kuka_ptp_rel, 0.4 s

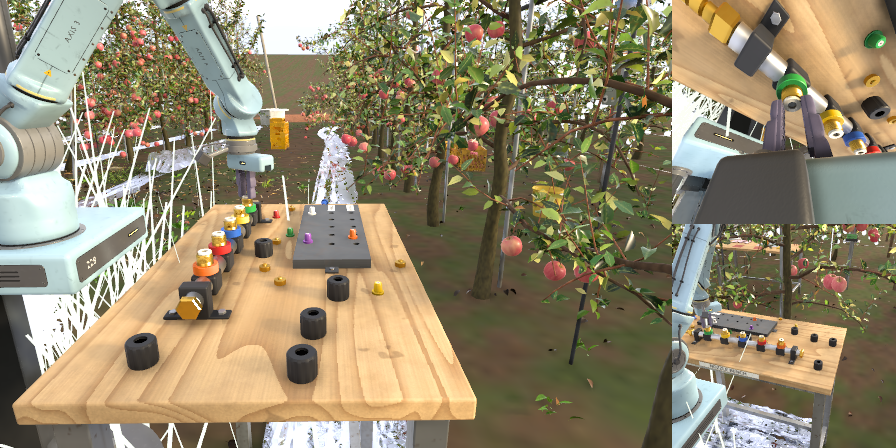R joints 11 34 41 125 -50 41 -7, 443 139 938, 0 0 -100, 81 -58 0, 17. Torso joints 547. Camera 638 -800 1155, 1 95 -30, 100 -1 0

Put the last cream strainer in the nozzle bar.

PTP_REL {A1 0.04, A2 -0.04, A3 -0.03, A4 0.06, A5 0.02, A6 -0.03, A7 -0.04}
GRIP(32.4)
